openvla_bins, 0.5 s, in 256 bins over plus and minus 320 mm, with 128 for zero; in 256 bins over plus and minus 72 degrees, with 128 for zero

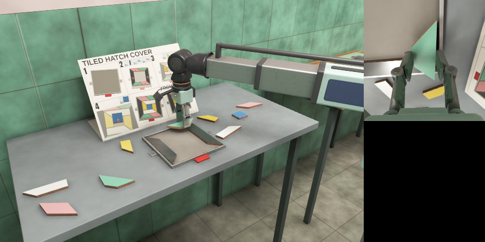R 4 1 1073, 3 88 47, -49 -39 78, 37. Base. Camera 1384, -3 -88 -47

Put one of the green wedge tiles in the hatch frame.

127 129 128 128 127 128 89 128 128 128
